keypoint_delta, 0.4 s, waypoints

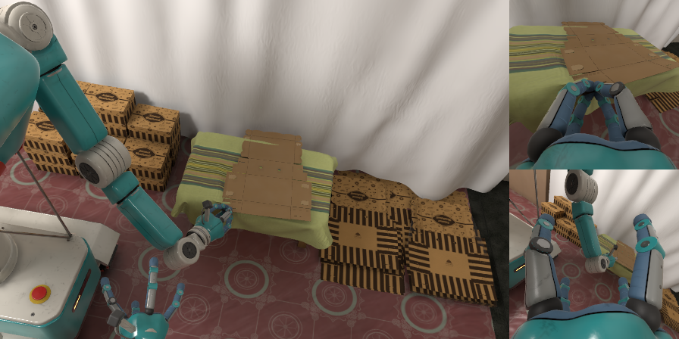R -153 818 358, -17 15 97, 93 35 11, 126, tips 0 -73 123, 72 0 123, 0 72 123, -72 0 123. L 0 1047 690, 50 29 81, 63 -77 -12, 0, tips 0 6 122, 6 0 123, 0 -6 123, -6 0 122. Camera 1263, 6 78 63, 100 -7 0

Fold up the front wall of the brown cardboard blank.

R500500500 L518495496519506483521506485t500478483i470500474m500531473r530500474
